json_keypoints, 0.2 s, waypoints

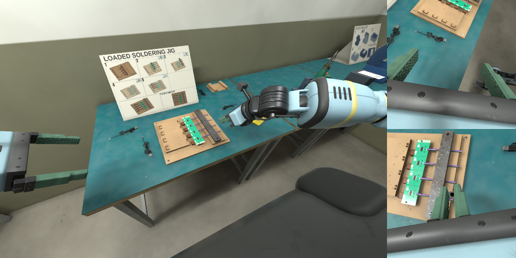R 540 -304 87, 63 23 -74, 35 -94 0, 11. L 479 165 179, 21 -74 -64, -96 -27 0, 110. Base. Head -23 46. Camera 214 -31 448, 64 -27 -72, -38 -92 0
{"right": {"points": [464.1, -331.8, 175.2, 534.9, -289.2, 86.9, 545.6, -318.1, 86.9]}, "left": {"points": [453.6, 253.1, 256.4, 416.3, 147.1, 179.0, 541.5, 182.2, 179.7]}, "base": [0.0, 0.0, 0.000], "head": [-0.394, 0.804]}

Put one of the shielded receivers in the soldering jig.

{"right": {"points": [468.2, -321.7, 175.2, 533.7, -272.7, 86.9, 543.7, -290.0, 86.9]}, "left": {"points": [453.4, 253.6, 255.8, 416.1, 147.6, 178.4, 541.6, 181.7, 180.4]}, "base": [0.1, 0.3, 0.000]}
